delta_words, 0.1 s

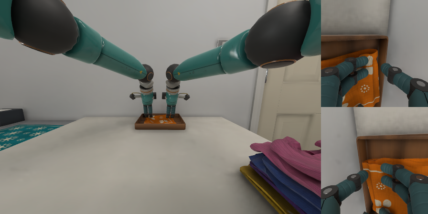R 49 138 608, -4 81 58, -1 58 -81, 20, tips 0 -19 145, 12 18 147, -12 18 147. L -60 137 615, 1 80 60, 1 -60 80, 20, tips 0 19 146, 12 -18 147, -12 -18 147. Base. Head 0 10. Camera 983, 0 17 98, 100 0 0

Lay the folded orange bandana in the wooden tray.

R up 3 away 6 tipaway 2 open 2t500498500i500500500m500500500 L up 3 away 6 tipaway 1 open 2t500501500i500500500m500499500 B500500500
